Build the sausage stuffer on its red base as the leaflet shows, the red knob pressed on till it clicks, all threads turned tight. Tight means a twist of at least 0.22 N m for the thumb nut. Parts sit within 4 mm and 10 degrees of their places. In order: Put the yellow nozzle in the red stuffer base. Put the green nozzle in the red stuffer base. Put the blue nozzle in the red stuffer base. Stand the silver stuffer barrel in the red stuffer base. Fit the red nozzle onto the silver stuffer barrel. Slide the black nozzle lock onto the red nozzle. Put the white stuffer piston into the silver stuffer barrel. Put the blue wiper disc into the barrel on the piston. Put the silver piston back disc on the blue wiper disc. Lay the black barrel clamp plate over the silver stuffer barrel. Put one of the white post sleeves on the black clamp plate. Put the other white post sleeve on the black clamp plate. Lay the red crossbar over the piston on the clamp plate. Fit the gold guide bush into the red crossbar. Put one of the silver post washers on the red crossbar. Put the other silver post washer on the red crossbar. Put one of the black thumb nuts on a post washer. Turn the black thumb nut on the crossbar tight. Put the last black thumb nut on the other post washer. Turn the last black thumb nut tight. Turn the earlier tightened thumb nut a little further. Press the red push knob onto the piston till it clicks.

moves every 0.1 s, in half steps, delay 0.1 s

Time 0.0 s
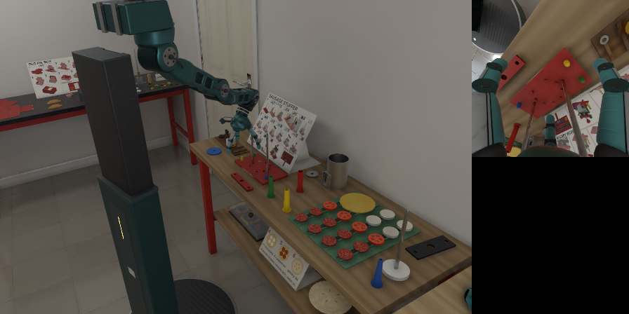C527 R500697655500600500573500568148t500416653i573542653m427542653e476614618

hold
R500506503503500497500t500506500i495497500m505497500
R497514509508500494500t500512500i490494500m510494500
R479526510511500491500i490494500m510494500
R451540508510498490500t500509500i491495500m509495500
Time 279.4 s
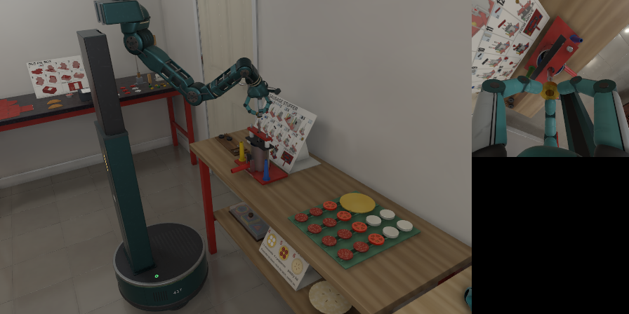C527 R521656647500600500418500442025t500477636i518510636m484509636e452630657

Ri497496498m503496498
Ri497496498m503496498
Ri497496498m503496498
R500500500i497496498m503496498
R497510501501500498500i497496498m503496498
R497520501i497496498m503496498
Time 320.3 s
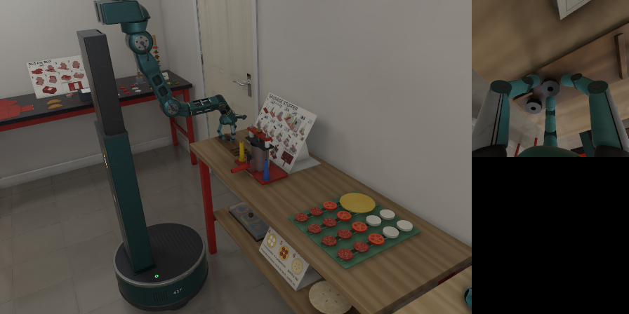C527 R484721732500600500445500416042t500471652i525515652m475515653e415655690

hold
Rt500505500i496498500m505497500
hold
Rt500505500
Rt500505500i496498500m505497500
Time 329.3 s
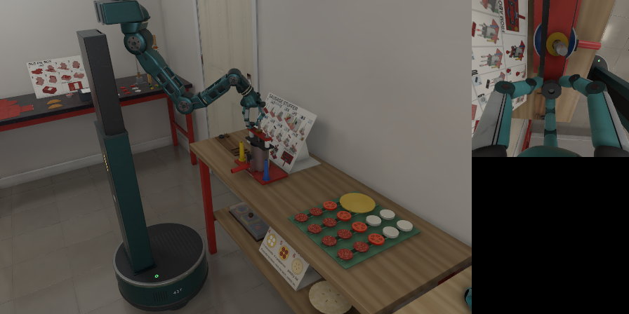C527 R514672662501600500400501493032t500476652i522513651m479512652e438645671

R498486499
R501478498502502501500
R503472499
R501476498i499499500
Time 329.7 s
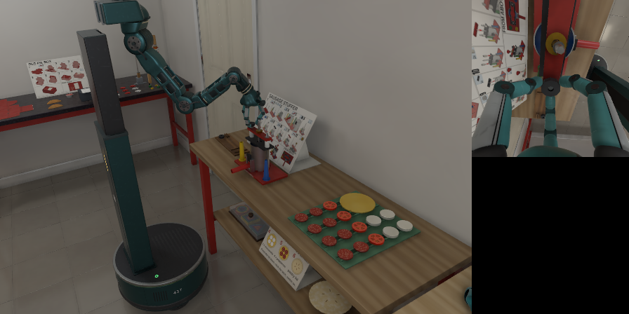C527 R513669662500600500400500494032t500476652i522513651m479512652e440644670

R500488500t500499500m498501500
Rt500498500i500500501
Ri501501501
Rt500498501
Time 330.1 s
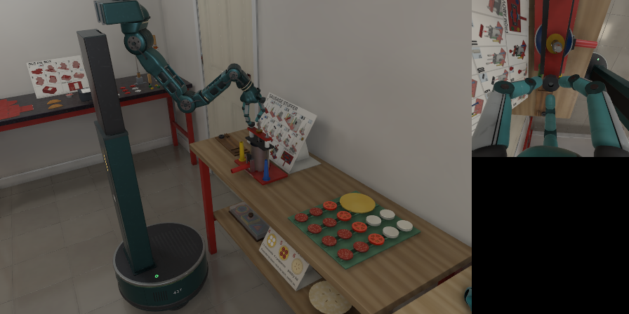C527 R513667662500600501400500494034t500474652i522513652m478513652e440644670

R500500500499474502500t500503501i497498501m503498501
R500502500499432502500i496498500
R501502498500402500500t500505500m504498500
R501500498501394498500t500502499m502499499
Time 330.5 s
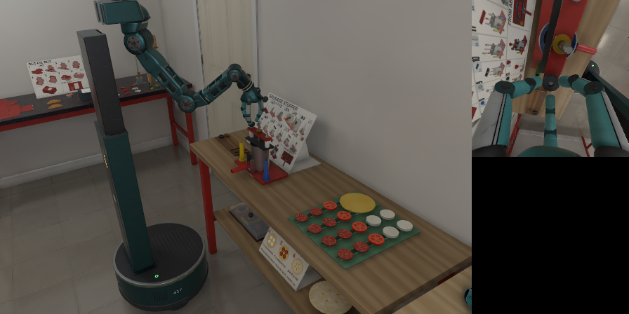C527 R513667662499600500408499461029t500477653i520511653m480512653e442642667

R501500498503392499500t500505498i494497497m506497497
R501500498502392501500t500502500i498499500m502499500
R500504500500418500500t500502499i497498499m503498499
R500512500500462500500t500505498i494496497m506496497
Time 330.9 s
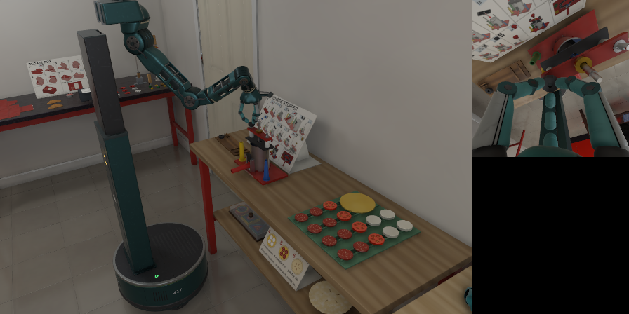C527 R513667661500600500464500407021t500481652i516509651m484509651e449635662

R500514500502516501500t500500501i500500501m500500501
R500512500500568500500t500501500i497498499m502499500
R499510502499600502500t500504499i493496497m505497499
R499510502500610500500t500507497i489493494m509495496
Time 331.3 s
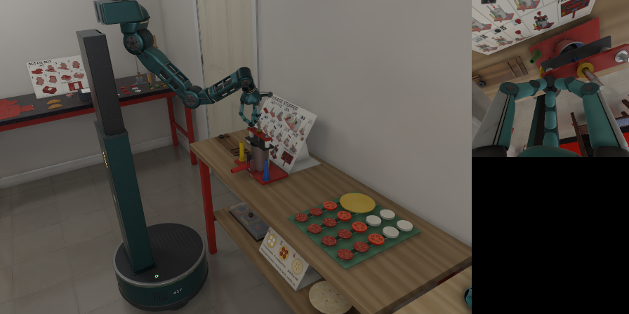C527 R513668661500600500435500424015t500483651i515509651m488507650e445639664

R501510503500610500500i490494495m507496497
R499510502500610500500t500504498i492495496m503498499
R498504504500586500500t500502500i494497498m497502502
R498496504500542500500t500501500i496498499m495503503
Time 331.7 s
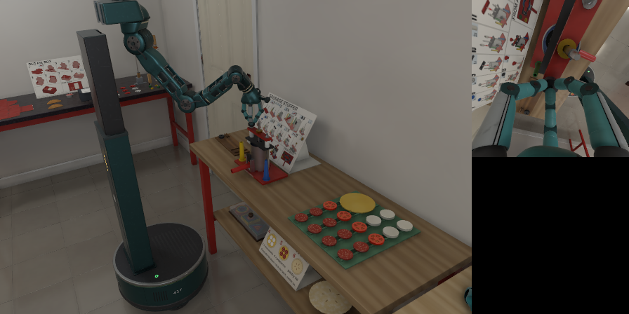C527 R513668661500600500402500482009t500485650i514508651m494504647e440644670

R500492504t500499501i498499500m494503503
Ri499499499m495503502
Rt500498501i499500500m496503502
Rt500497501i503502501m495503502
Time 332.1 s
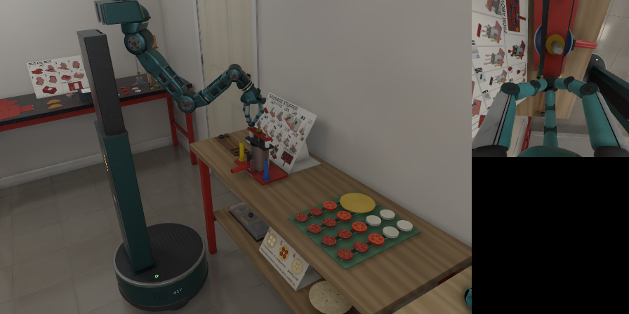C527 R513667661499600500400499493014t500484651i514508651m488507650e440643670

Rt500497501
hold
hold
R500500500500454500500
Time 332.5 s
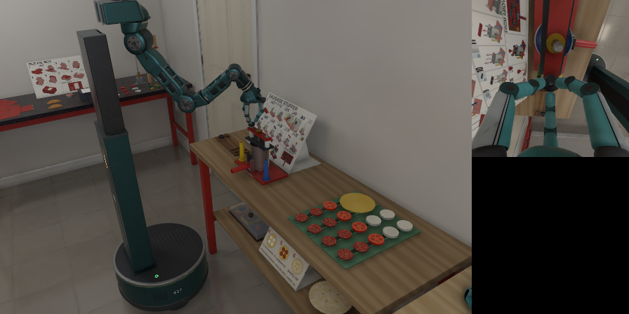C527 R513667662500600500400500493021t500481652i517510652m484509652e440643670

R498498499500408500500
R499498497501394498500
R501500498501394498500
R501500498502392501500
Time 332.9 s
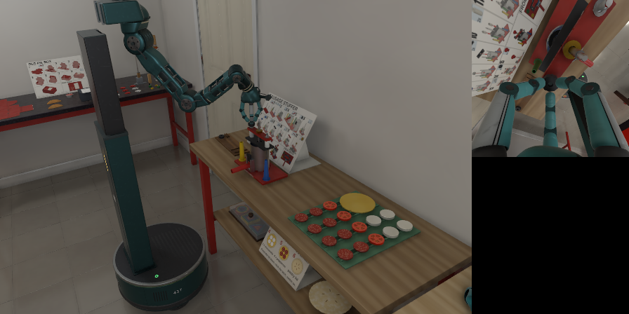C527 R513667661500600499431500427021t500481652i517510652m484509652e444640665

R500500500502400501500
R502506501502438501500
R500514500500486500500
R500512500500542500500
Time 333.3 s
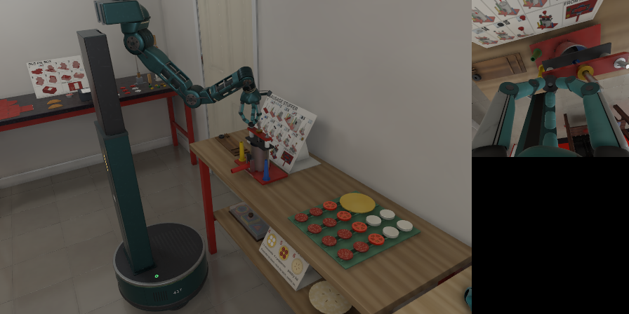C527 R513668661500600500472500404021t500481652i517510652m484509651e449635662

R501512498500588500500m499501502
R502512501500606500500
R503512504500610500500m497502503
R504512502500612500500
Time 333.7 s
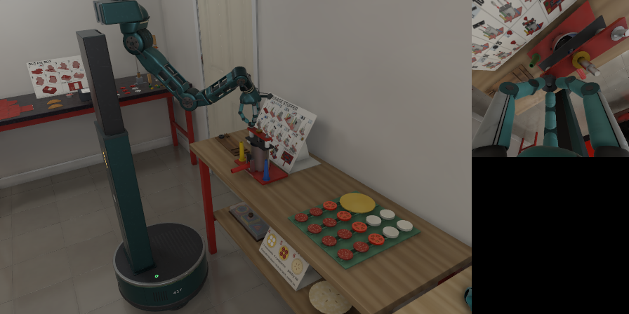C527 R513668661500600500422500438020t500481652i517510652m485509651e442641666

R504510502498602499500m496502503
R504502502498564499500m496502503
R504496502499518497500
R504496502499462497500m495503503
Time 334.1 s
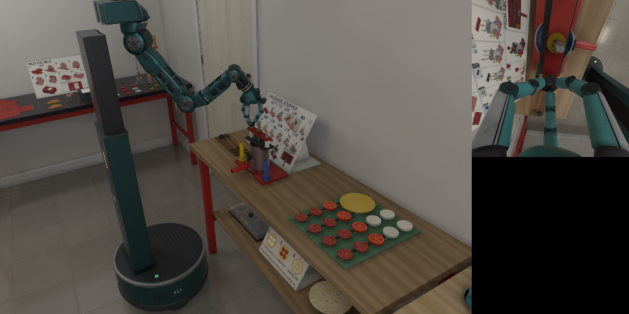C527 R513667661499600500400499491021t500481652i517510652m484509652e440644670

R500498500498416499500m499501500
R499496497500396500500m501499499
R499498497500392500500
R501500498501394498500
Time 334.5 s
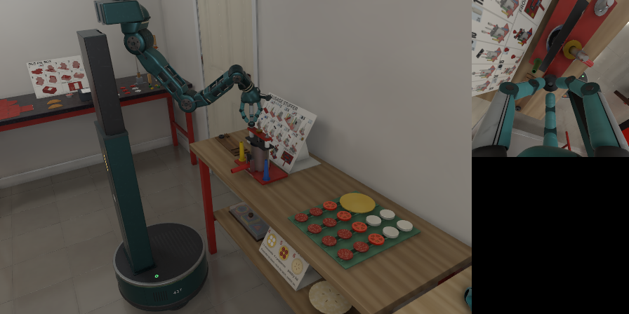C527 R513667661500600499432499427023t500481652i517510652m482510653e445639665

R503500499503400499500
R503508499502438501500
R502514501500486500500
R500510500500544500500
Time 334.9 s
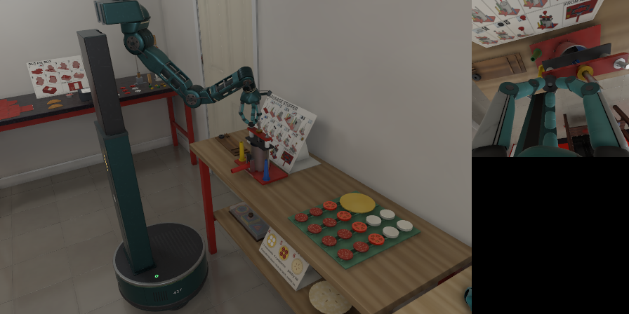C527 R513668661500600500473500404022t500481652i517510652m483510652e449635662

R500510500500588500500
R500510500500606500500m501500500
R501510503500610500500
R502508501500610500500i499500500
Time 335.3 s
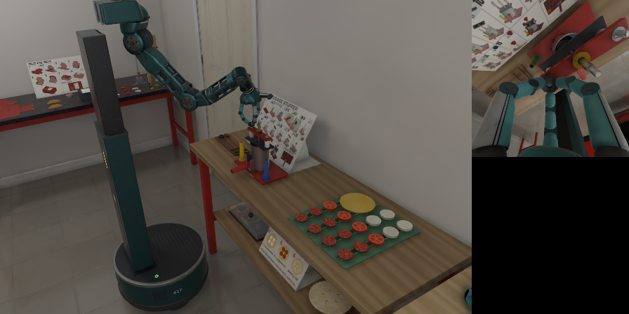C527 R513668661500600500422500438022t500480652i517510652m483510652e442642666

R502506501500604500500m500500501
R502500501498566499500
R502492501498516499500
R502492501498460499500
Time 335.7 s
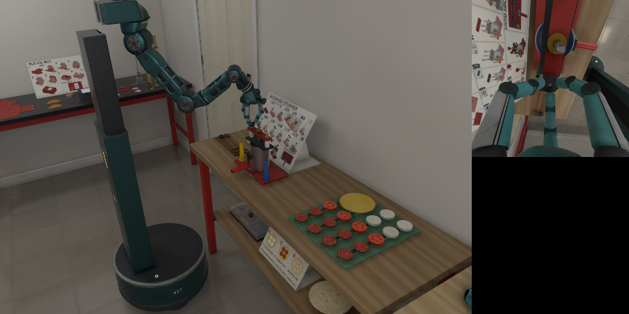C527 R513668662499600500401499490022t500481652i517510652m483510653e440644670

R501496498500416500500
R499500497500398500500
R501498498501394498500
R503498499501392498500
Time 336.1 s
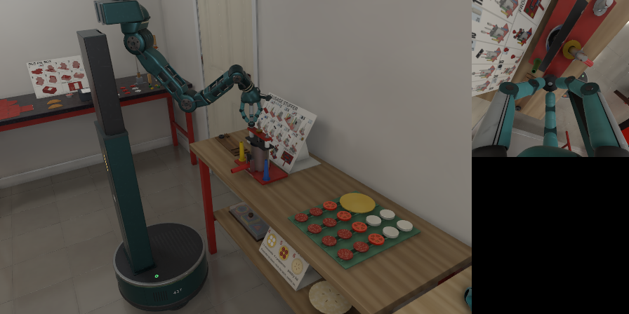C527 R513667661500600499432499427022t500481652i517510652m483510653e444640665

R503500499502400501500
R502508501502438501500
R500514500500486500500
R498512499500542500500
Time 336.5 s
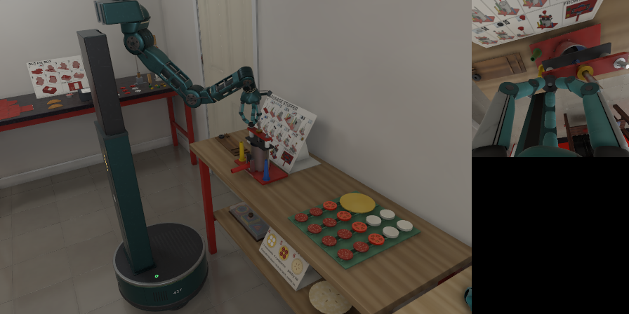C527 R513668661500600500472500404021t500481652i517510652m484509652e449635662

R500510500500588500500
R502510501500606500500
R502510501500610500500m498501501
R502510501500612500500
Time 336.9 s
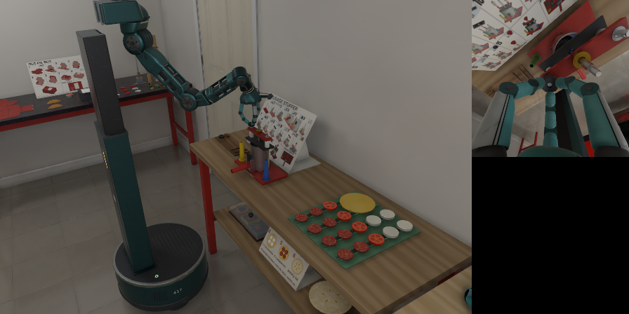C527 R513668661499600500416500446021t500480652i517510652m484509652e442641666

R502508501498604499500
R502500501498564499500m498501501
R502494501498516499500t500501500i501500500
R503494499498460499500
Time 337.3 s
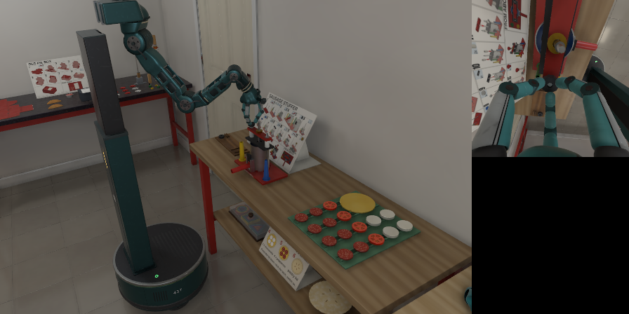C527 R513668662499600500400499491022t500481652i517510652m483510653e440644670

R501496498501416498500
R499498497501398498500m501500500
R501498498500394500500
R502498501500392500500t500499500
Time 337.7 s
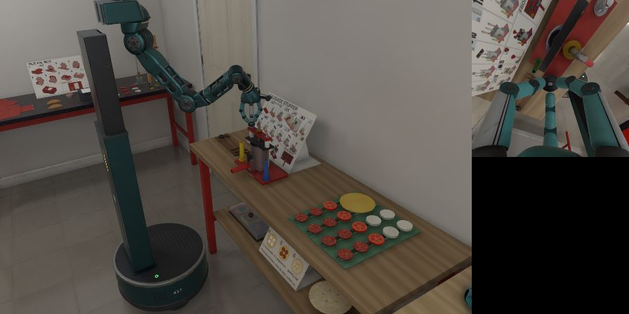C527 R513667661500600499425500434022t500481652i517510652m483510653e445639665

R502500501502400501500
R502500501503438499500
hold
R498498499500498500500
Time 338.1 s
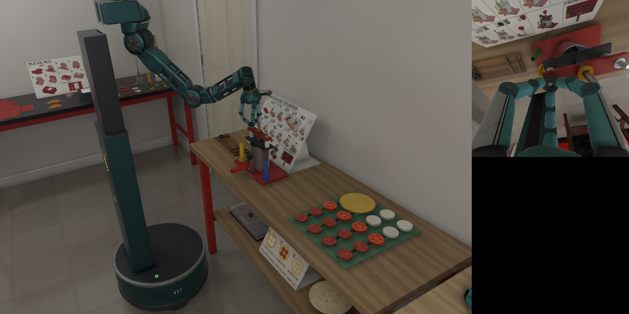C527 R513667662500600500474501404022t500480652i517510652m483510653e450634662

hold
R500502500
R503510499
R501516498499508502500
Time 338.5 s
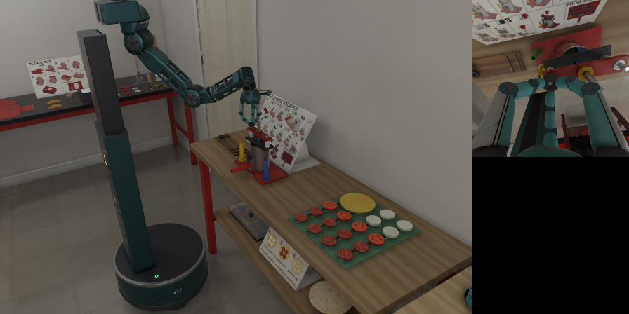C527 R513668661500600500474500404022t500480652i517510652m483510653e450634662

R500512500499546502500
R500510500498586499500
R502510501498604499500t500501500
R502510501500608500500m499501501
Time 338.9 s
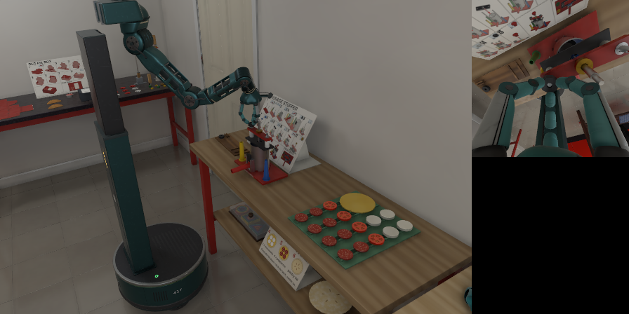C527 R513668661499600500436499424022t500480652i517510652m484509652e444640665

R502510501501610498500
R502508501499602497500
R502500501498564499500m499501501
R504492502498516499500t500501500
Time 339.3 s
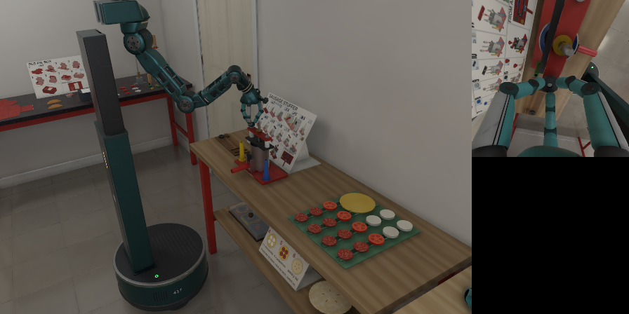C527 R513668661500600501401500488022t500481652i517510652m484509652e440644670

R502494501498458499500
R500498500498414499500
R499498497500396500500t500499500
R499498497502394501500
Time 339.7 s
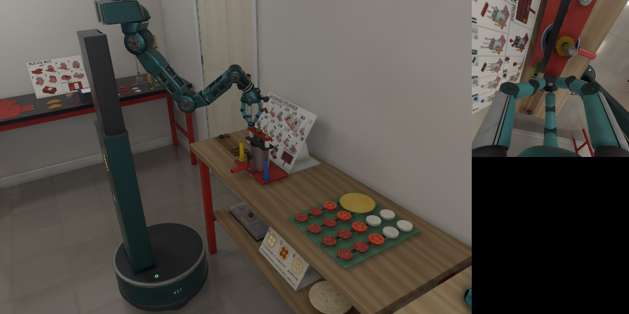C527 R513667661500600499418499442022t500481652i517510652m483510653e443641666

R500500500502394501500
R502500501500400500500
R502508501500438500500
R502514501502486501500
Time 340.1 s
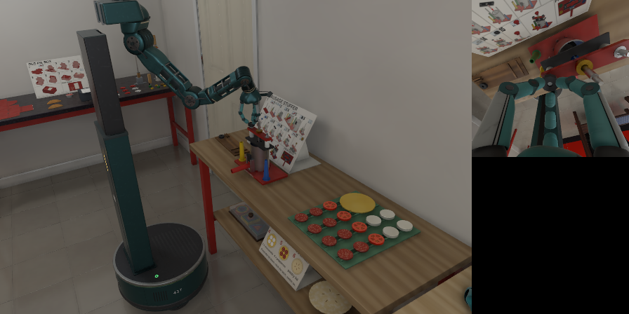C527 R513668661500600499472499404023t500480652i517510652m483510653e449635662

R500510500502542501500
R500510500500588500500m501500500
R500510500500606500500t500501500
R502510501500610500500i499500500m500500501
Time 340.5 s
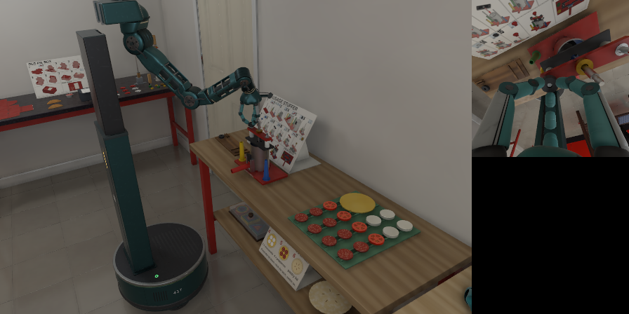C527 R513668661499600500429500430022t500480653i517510652m484509652e444640665

R502508501498610499500
R502506501498604499500
R502500501499566497500m499500501
R504494502499516497500
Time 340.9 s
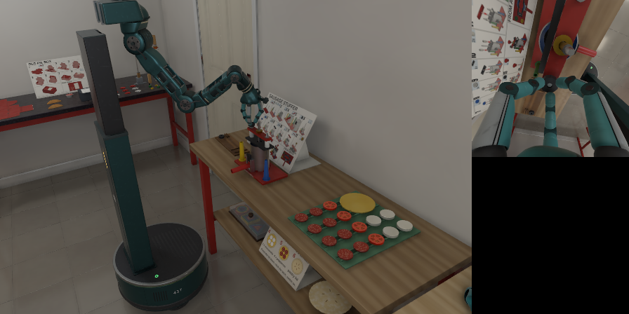C527 R513668661499600500401499488022t500480653i517510652m484509652e440644670

R502492501498460499500t500501500
R501496498500416500500
R499498497500398500500
R501498498500392500500t500499500
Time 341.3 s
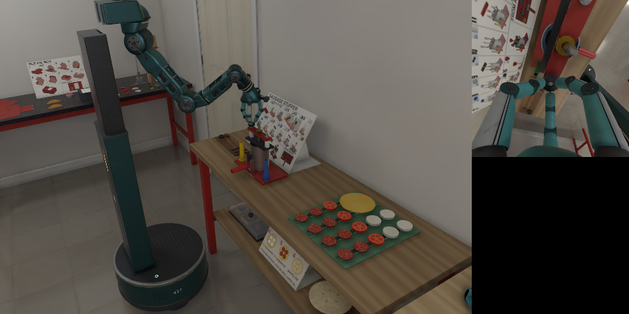C527 R513667661499600499418499443021t500481653i517510652m483510653e443641666

R503500499500392500500
R503502499503400499500
R502508501503438499500
R500514500500488500500
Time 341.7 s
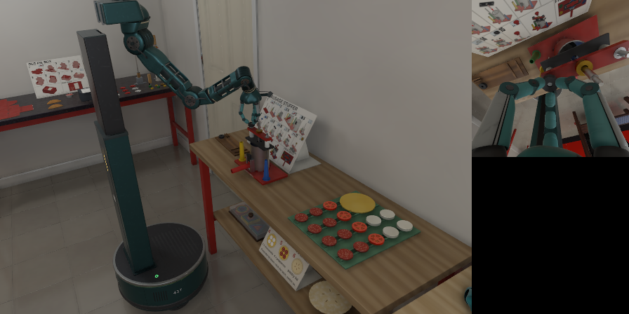C527 R513668661500600500470500404022t500480653i517510652m483510653e449635662

R498510499500544500500
R500510500500588500500
R500510500500606500500t500501500
R502510501500610500500
